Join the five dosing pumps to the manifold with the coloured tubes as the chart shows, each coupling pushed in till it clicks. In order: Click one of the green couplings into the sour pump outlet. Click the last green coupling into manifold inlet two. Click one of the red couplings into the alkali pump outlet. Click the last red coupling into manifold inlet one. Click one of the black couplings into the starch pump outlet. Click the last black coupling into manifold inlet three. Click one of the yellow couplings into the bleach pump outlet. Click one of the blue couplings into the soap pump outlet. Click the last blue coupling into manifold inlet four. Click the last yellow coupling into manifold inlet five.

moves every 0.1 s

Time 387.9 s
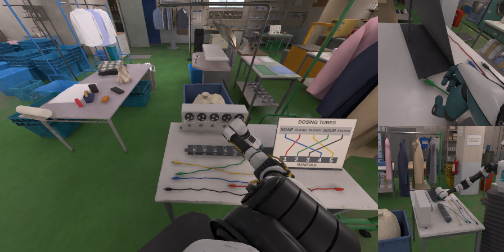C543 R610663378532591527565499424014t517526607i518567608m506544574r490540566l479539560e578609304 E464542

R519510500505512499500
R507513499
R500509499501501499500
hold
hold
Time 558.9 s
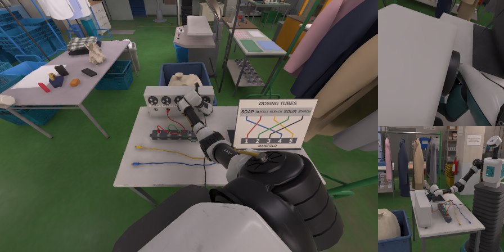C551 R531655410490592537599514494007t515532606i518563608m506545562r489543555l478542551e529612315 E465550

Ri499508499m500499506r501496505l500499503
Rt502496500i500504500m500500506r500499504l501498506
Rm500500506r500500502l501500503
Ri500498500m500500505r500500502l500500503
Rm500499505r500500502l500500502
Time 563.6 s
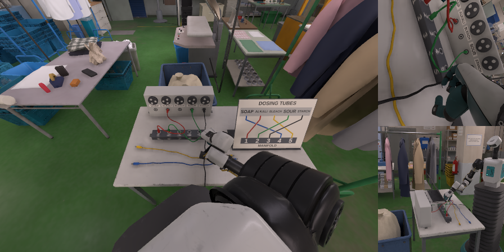C551 R532658347525595520438499579014t517526606i517567608m506543574r490540566l479539559e590614263 E465550

R491505474501473495500
R490505474501473496500
R489504474502472496500
R488504474502472497500
R488503473503472498500
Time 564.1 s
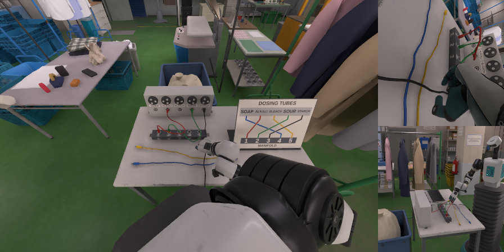C551 R527660334518592535408503539014t517526606i517567608m506543574r490540566l479539559e598607256 E465550

R488502472504472499500
R488502470505473500500
R487501470505474502500
R489500473504478502500
R491499479504483502500
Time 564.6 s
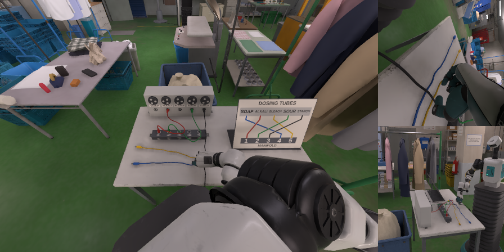C551 R521661320498588547400500495014t517526606i517567608m506543574r490540566l479539559e604598251 E465550

R494500488502491501500
hold
hold
hold
hold
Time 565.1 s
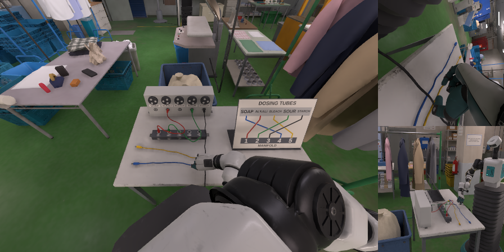C551 R520661318495587548401500490014t517526606i517567608m506543574r490540566l479539559e604597250 E465550

hold
R498500500
R497501501
hold
hold
hold
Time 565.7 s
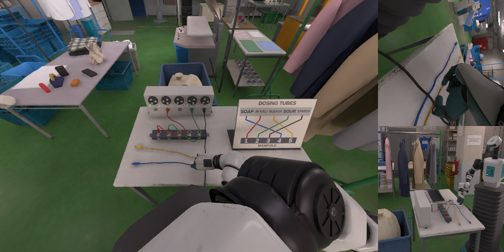C551 R520661318495588548400500490014t517526606i517567608m506543574r490540566l479539559e604598249 E465550

B497503497
B491511489
B483521481
B477529474
B472534468
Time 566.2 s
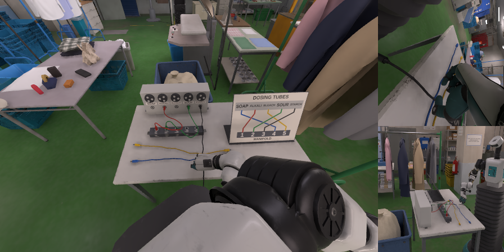C551 R519661317495588548401500490014t517526606i517567608m506543574r490540566l479539559e602599246 E465550

B471536466
B472534468
B476529472
B483522479
B490513488
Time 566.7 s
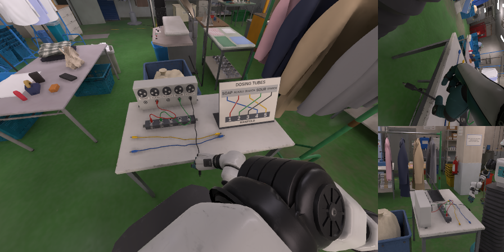C550 R520661320495587548400500490014t517526606i517567608m506543574r490540566l479539559e604598252 E465550

hold
hold
hold
hold
hold
